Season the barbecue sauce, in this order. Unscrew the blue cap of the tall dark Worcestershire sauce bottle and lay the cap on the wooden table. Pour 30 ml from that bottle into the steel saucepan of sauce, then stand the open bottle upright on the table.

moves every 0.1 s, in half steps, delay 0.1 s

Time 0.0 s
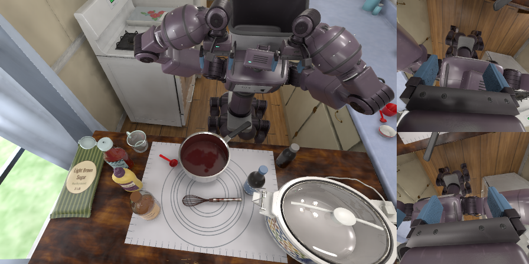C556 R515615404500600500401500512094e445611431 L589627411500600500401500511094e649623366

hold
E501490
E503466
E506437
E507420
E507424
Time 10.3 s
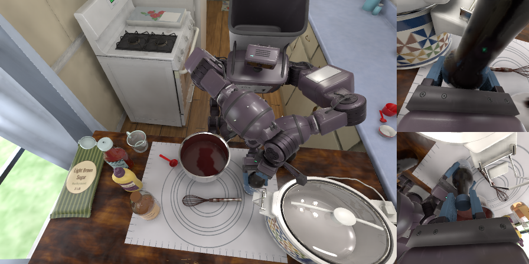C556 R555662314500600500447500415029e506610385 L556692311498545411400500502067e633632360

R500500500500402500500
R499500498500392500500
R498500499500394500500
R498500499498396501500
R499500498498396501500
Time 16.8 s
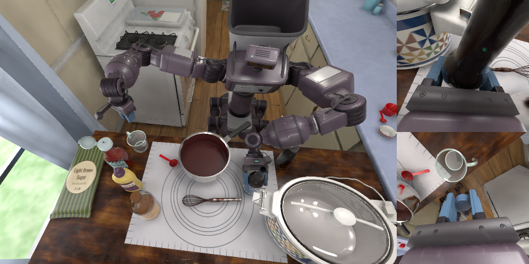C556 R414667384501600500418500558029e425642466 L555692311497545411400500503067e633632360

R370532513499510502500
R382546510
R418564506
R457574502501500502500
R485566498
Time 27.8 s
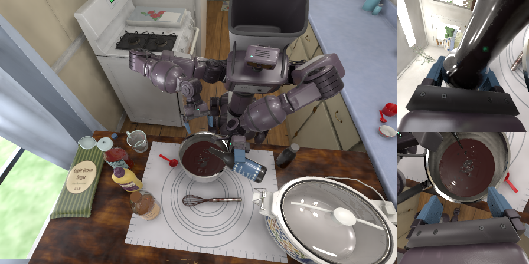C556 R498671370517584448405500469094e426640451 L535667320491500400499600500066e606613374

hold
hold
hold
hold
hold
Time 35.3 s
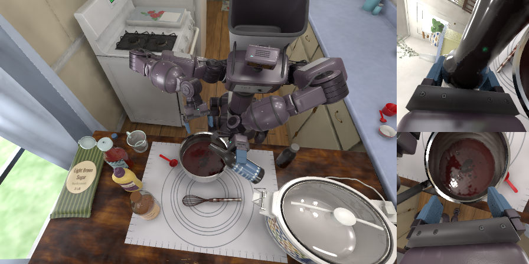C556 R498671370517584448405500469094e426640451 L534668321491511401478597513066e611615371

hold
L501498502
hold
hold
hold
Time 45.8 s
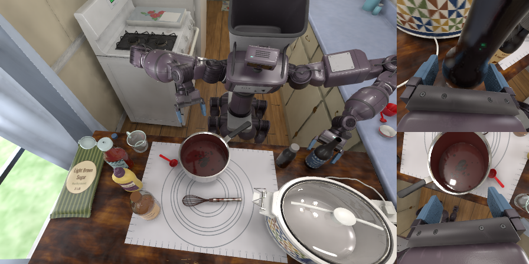C556 R490655374517584448405500469094e426639460 L632692344440545433426500567093e720640428

R485476506 L535468540
R489482505 L539454541
R493488504 L535438540
L527428534
L518430524
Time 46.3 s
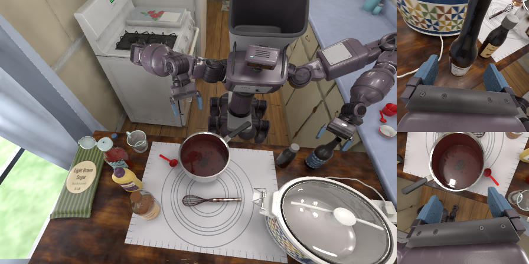C556 R487648376517584448405500469094e426639462 L642681354441545433425500567093e715623448

L513434515e434420551
L510444512e461460545
L510454512e495500541
L509464508e514522533
L507474502e515522523
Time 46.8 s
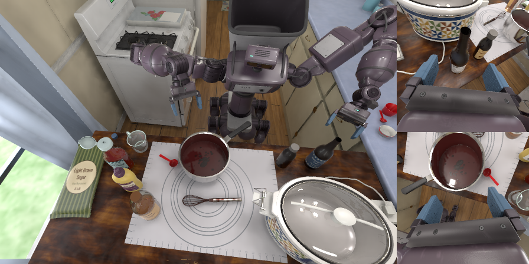C556 R487649376517584448405500469094e426638462 L645664359441545434426500567093e702607462

L502484501e510514512
R500498500 L501492502e504506505
Le501502502
hold
hold
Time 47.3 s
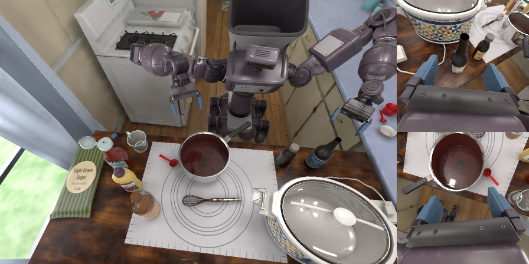C556 R487648376517584448405500469094e426638462 L646660359441545434425500567093e704610466

hold
hold
hold
hold
hold
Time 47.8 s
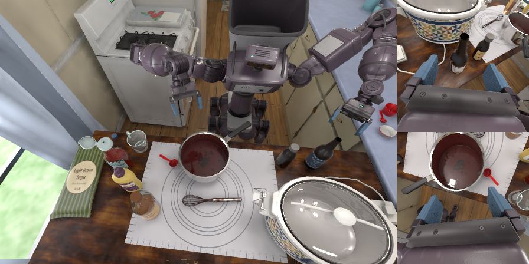C556 R487648376517584448405500469094e426638462 L646660359441545434425500567093e704610466

hold
hold
hold
hold
hold
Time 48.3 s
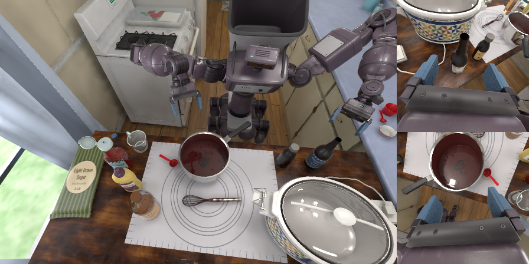C556 R487648376517584448405500469094e426638462 L646660359441545434425500567093e704610466

hold
hold
hold
hold
hold
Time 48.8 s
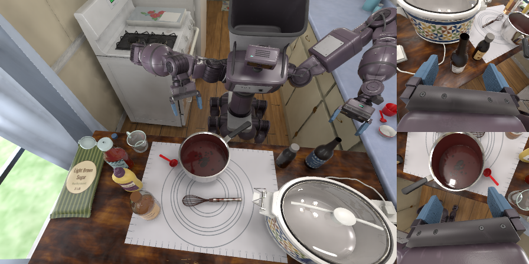C556 R487648376517584448405500469094e426638462 L646660359441545434425500567093e704610466

done
